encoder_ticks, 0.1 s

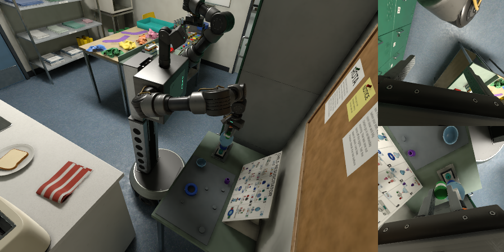R joints 116 8 -111 100 -69 23 112, 500 -64 1026, 0 0 -100, -94 34 0, 27. L joints 140 -11 16 127 83 81 -162, 76 379 1362, -6 15 -99, -99 -12 4, 110. Torso joints 729. Base. Camera 484 -893 1807, -19 69 -69, 93 35 9
3369,2134,789,3182,1260,2306,3317,27,3640,1926,2227,3487,2987,2969,209,110,729,0,0,2048

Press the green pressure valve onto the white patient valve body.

3388,2070,793,3143,1279,2337,3345,1,3644,1921,2233,3483,2993,2971,222,110,727,0,0,2048
